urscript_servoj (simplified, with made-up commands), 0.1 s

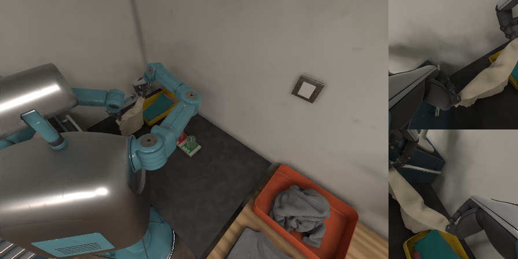R joints 88 37 -75 75 98 -61 -28, 603 -149 213, 2 5 -100, 49 87 5, 0, tips 15 39 124, 17 53 125, 6 44 67. L joints 101 -4 -94 95 71 -115 147, 434 -30 210, 5 -6 -100, -63 -78 2, 0, tips 15 -39 123, 17 -53 124, 7 -45 63. Torso joints 305. Base. Camera -279 -326 903, 64 -10 -76, -15 -99 1
right: servoj([1.5414, 0.6420, -1.3073, 1.3058, 1.7172, -1.0676, -0.4863])
right: rq_move(255)
right: set_thumb([0.015, 0.039, 0.124])
right: set_index([0.017, 0.053, 0.125])
right: set_middle([0.006, 0.044, 0.067])
left: servoj([1.7682, -0.0762, -1.6324, 1.6598, 1.2444, -2.0031, 2.5729])
left: rq_move(255)
left: set_thumb([0.015, -0.039, 0.123])
left: set_index([0.017, -0.053, 0.124])
left: set_middle([0.007, -0.045, 0.063])
set_torso([0.305])
set_base([0.000, 0.000, 0.0000])

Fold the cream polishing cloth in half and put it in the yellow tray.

right: servoj([1.5752, 0.6659, -1.3059, 1.3269, 1.7047, -1.0832, -0.4363])
right: set_thumb([0.016, 0.041, 0.123])
right: set_index([0.017, 0.051, 0.124])
right: set_middle([0.006, 0.044, 0.066])
left: servoj([1.8521, -0.0785, -1.6487, 1.6661, 1.2932, -1.9502, 2.5469])
left: set_thumb([0.016, -0.046, 0.121])
left: set_index([0.017, -0.050, 0.122])
set_base([0.000, 0.000, 0.0001])
